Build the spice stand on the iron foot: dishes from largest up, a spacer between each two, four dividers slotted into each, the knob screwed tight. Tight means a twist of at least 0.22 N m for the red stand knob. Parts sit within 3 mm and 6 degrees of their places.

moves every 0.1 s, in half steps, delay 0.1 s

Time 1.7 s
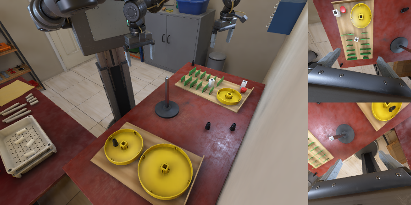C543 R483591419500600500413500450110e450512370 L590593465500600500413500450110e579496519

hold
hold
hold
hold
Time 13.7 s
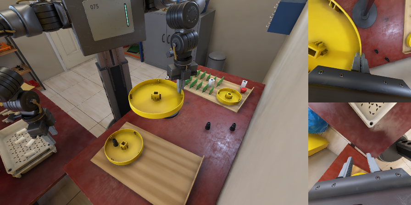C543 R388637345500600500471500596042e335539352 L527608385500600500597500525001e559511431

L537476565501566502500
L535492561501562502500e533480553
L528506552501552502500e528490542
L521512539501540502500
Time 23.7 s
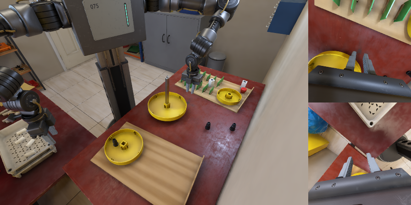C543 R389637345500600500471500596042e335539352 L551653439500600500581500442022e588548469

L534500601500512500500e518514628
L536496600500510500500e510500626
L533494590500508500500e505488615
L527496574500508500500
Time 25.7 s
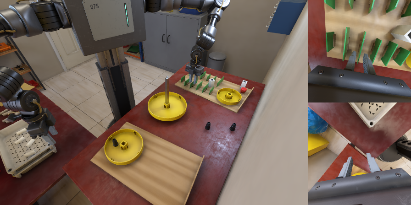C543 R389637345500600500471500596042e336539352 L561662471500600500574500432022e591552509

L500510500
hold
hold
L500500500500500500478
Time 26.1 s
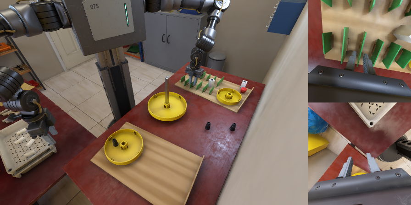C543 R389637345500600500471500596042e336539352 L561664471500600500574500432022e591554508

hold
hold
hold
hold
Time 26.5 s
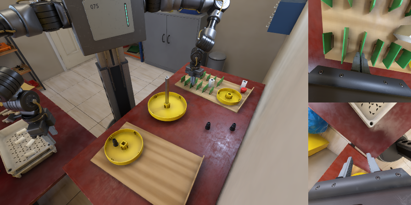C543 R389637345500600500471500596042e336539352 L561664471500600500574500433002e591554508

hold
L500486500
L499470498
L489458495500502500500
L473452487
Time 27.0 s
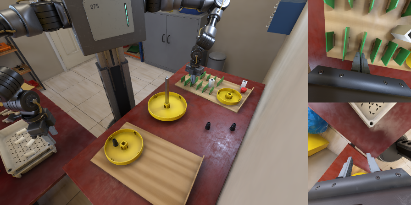C543 R389637345500600500471500596042e336539352 L561660470500600499574500432002e591552509

L447456474502504499500
L424464464502508499500
L409472457501508502500
L402476457501506502500
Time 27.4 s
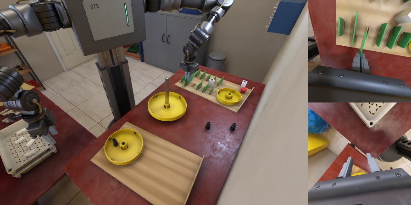C543 R389637345500600500471500596042e336539352 L548651464500600500571500429002e592551499

L401480458500506500500e466510330
L399484457500506500500
L401490456500506500500
L400494454
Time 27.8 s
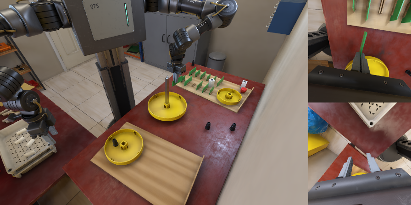C543 R389637345500600500471500596042e336539352 L527647455500600500567500426002e585553464

L402498450501504502500
L404500446501506502500
L408504441500504500500e395498396
L417506434500504500500
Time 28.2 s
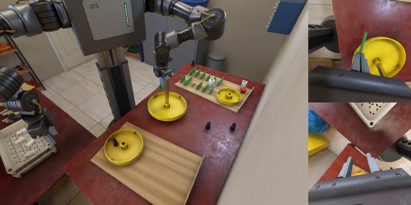C543 R389637345500600500471500596042e336539352 L506646443500600500565500424002e564556432

L430506420500504500500
L448508412
L477506403498502501500
L503504402
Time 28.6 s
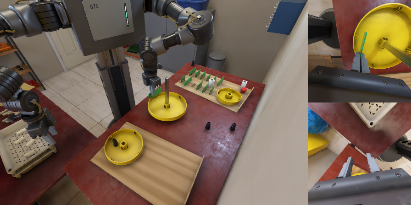C543 R388637345500600500471500596042e336539352 L492648425500600501563501422002e547555419

L523504409
L530506426
L525510452
L514512475
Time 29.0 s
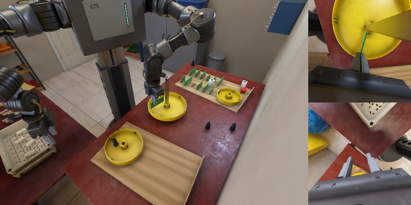C543 R389637345500600500471500596042e336539352 L497649407500600501563501422002e549553419

L506508491
hold
L501500502
hold
hold
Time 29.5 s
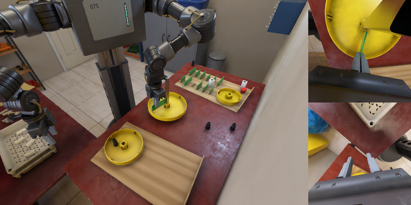C543 R389637345500600500471500596042e336539352 L498651405500600500563500422002e550554420

hold
L500502500e499496498
L500506500500502500500e499498498
L501510502
L501510502
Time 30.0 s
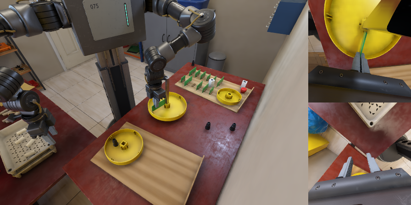C543 R388637345500600500471500596042e336539352 L498652405500600500562500421002e549554420

L500510500
L500510500
L500510500
L500510500
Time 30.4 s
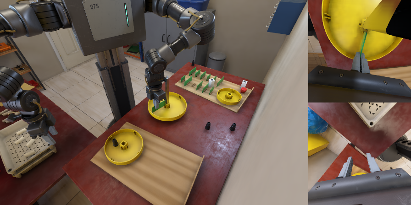C543 R389637345500600500471500596042e336539352 L498654405500600500562500421002e549556420

L500510500
L500510500
L500510500
L500510500
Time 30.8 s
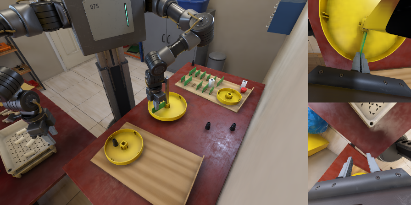C543 R389637345500600500471500596042e336539352 L498656405500600500562500421002e549557420

L500510500
L501510502
L501508502
L500506500500500500515
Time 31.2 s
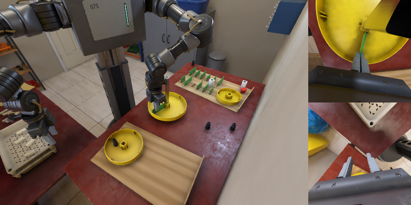C543 R389637345500600500471500596042e336539352 L498659405500600500562500421002e549559420

L500504500500500500514
hold
hold
hold
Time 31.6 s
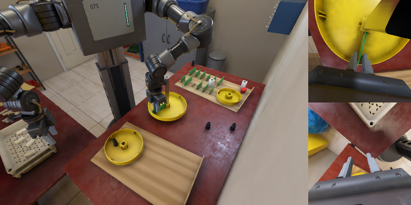C543 R389637345500600500471500596042e336539352 L498659405500600500562500421016e549560420

hold
L500486500
L498472501
L494464509
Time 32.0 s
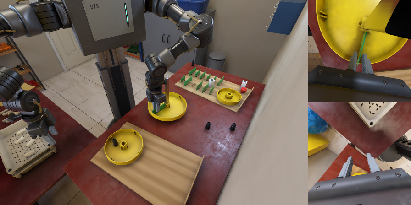C543 R389637345500600500471500596042e336539352 L498657405500600500562500421016e549559420

L490462520500500500506
L478470548
L470484574
L475496592
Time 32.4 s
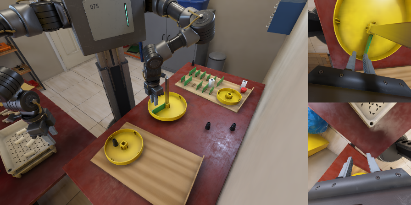C543 R389637345500600500471500596042e336539352 L494651413500600500562500421022e549555420

L494502601500498500500e496516501
L520504599500496500500
L544504594500494500500
L562504586501494502500
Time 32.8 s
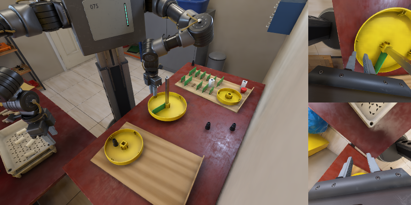C543 R388637345500600500471500596042e336539352 L495651434500600499563499423022e549558420

L575504576503494500500
L582504569502494499500
L586504564500494500500
L586504561500494500500e596494628
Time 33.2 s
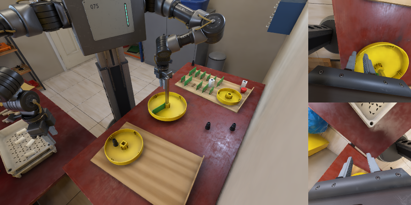C543 R389637345500600500471500596042e335539352 L511651450499600500567500426022e565561435

L589502561502494499500
L591502560502494499500
L589502559500494500500
L589500559500494500500
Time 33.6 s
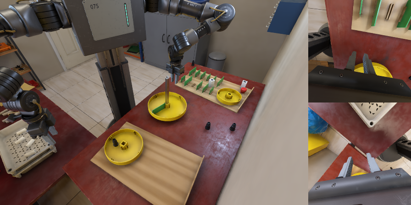C543 R389637345500600500471500596042e335539352 L531652463500600500570500429022e585559467

L587500558499494498500
L576500551499494498500
L565502542e496470614
L544506527500498500500
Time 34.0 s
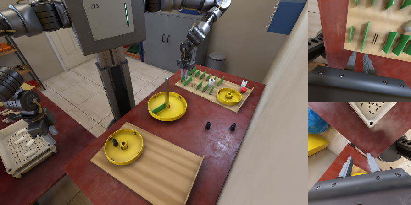C543 R389637345500600500471500596042e335539352 L548652475500600500574500432022e591553506

L525510514
L511508505
hold
hold
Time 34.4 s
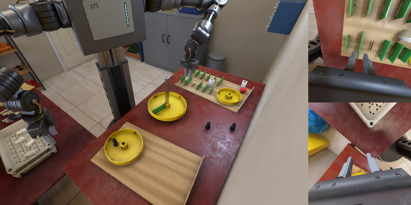C543 R389637345500600500471500596042e336539352 L553654478500600500574500433022e590551516

hold
hold
L498510501
L496522501500498500500
L497534502
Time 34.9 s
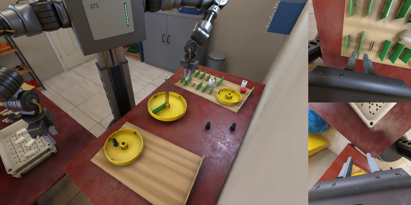C543 R389637345500600500471500596042e336539352 L553655478500600500574500433022e590551515

L500542500
L500536500
L500522500
L500510500
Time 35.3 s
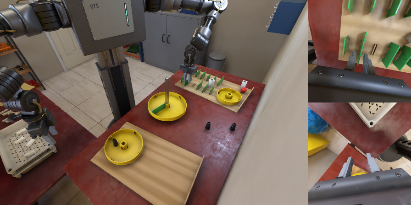C543 R389637345500600500471500596042e336539352 L553663478500600500574500433022e590555513

hold
hold
L500500500500500500478
hold
hold
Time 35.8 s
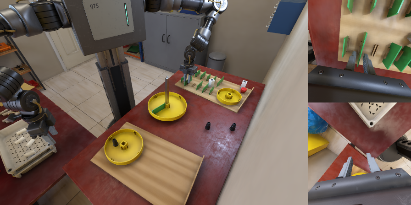C543 R389637345500600500471500596042e336539352 L553664479500600500574500433022e590556513

hold
hold
hold
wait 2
L500486500
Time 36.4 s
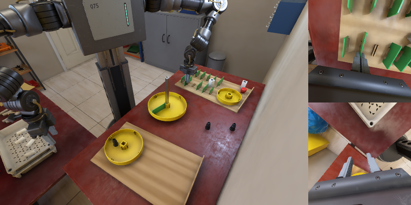C543 R389637345500600500471500596042e336539352 L553664479500600500574500433002e590556513

L499472498e501492514
L492462496500506500500
L483458490502516499500
L465466476502532499500
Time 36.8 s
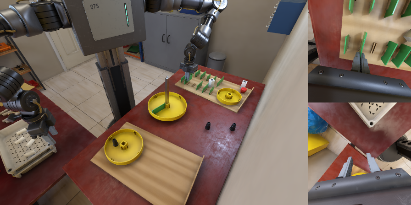C543 R389637345500600500471500596042e336539352 L552659478500600500573500432002e590555514

L445478461502550499500
L433482452500560500500
L428480448500566500500
L425482448500566500500e475512336
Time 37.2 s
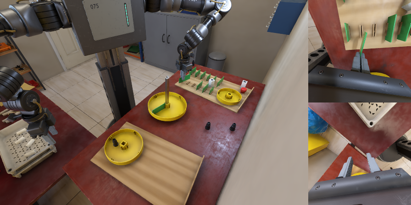C543 R389637345500600500471500596042e336539352 L541653471500600500546500411002e591557497

L424484446502568499500e462506325
L430486444502568499500e448504340
L432490441501566502500e435494357
L433494438501566502500e429490371
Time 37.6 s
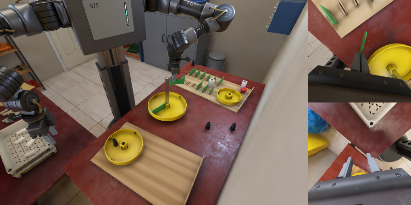C543 R389637345500600500471500596042e336539352 L526649459500600500497500400002e583559461

L435496434500566500500e425486386
L435500431500566500500e424480399
L439502436500562500500e430486420
L446504446500554500500
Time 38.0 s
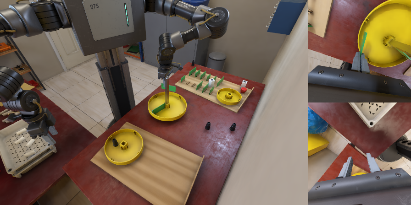C543 R389637345500600500471500596042e336539352 L511648444500600500449500414002e567556435

L457506457500544500500
L474510474498528501500
L485512486498514501500
hold
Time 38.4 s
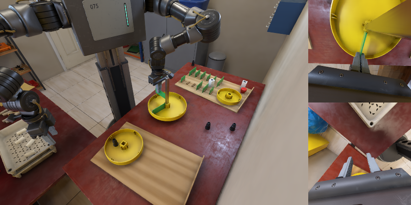C543 R388637345500600500471500596042e336539352 L502650434500600500423501436002e557557426

L500502500500502500500
hold
hold
hold
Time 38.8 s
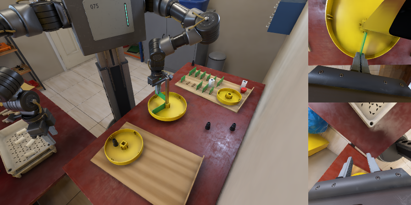C543 R389637345500600500471500596042e336539352 L501651434500600500422500438002e556558426

L500502500
L498506501501502502500
L498508501
L500510500
L500510500
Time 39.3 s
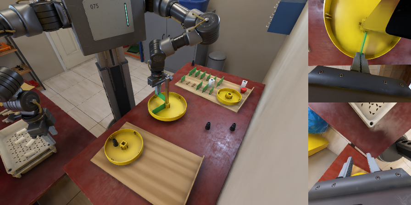C543 R389637345500600500471500596042e336539352 L501652434500600501421500439002e557559426

L500510500
L500510500
L500510500
L500510500
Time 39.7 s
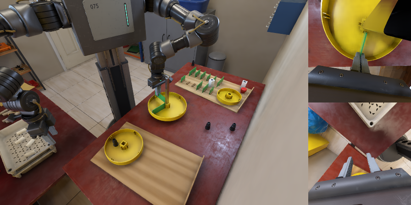C543 R389637345500600500471500596042e336539352 L501655434500600501421500439002e557561427

L500510500
L500510500
L500510500
L500508500500498500500
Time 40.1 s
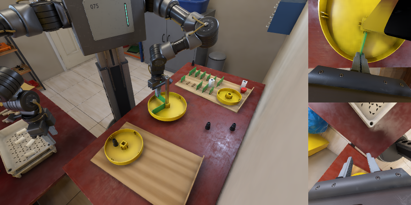C543 R389637345500600500471500596042e336539352 L501657434500600501421500438002e557563427

L500510500
L500510500
L499508498
L499504498500500500515
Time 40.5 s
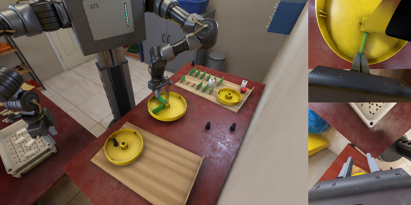C543 R389637345500600500471500596042e336539352 L501659434500600501422500438002e557565428

L498502501500500500514
hold
hold
hold
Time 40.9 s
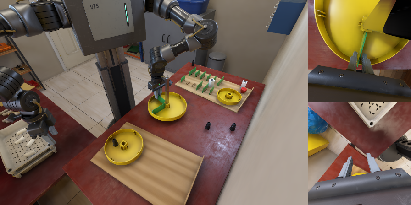C543 R389637345500600500471500596042e336539352 L501660434500600501422500438016e556565428

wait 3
L500486500
L501472502500498500500
L506464505500496500500
L513462515500490500506
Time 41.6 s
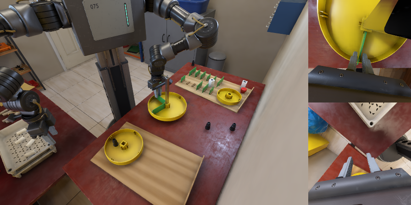C543 R389637345500600500471500596042e336539352 L501657434500600501422500437016e557563427

L531474532500478500500
L548490552500466500500e547490540
L564504567500454500500e563502566
L570512576500450500500e575512589
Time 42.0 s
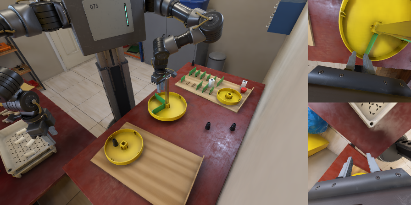C543 R388637345500600500471500596042e336539352 L507651441500600501433500426022e563558432

L570516580500448500500e580516610
L569514578500448500500e577510627
L570510580500448500500e574502649
L569504581500448500500e566504679
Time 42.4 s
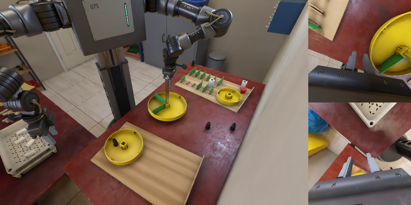C543 R389637345500600500471500596042e335539352 L522654457500600500466500406022e580561455

L570500583500450500500
L572498582500450500500
L570498580500448500500
L568496579500448500500
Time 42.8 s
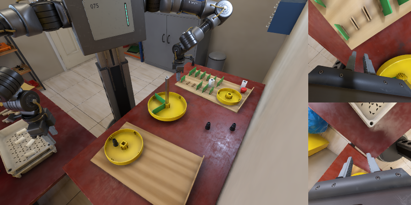C543 R389637345500600500471500596042e336539352 L537654475499600500505500400022e591558496

L568496579499448498500
L568496579499448498500
L569494581500448500500
L564494577500450500500
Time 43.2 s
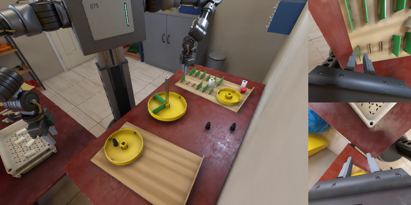C543 R389637345500600500471500596042e336539352 L552653493500600500544500410022e585548533

L557496568500456500500e451468585
L546498553500466500500e460480564
R500500500 L529504533502478499500e479494535
L516508518502488499500e494498512
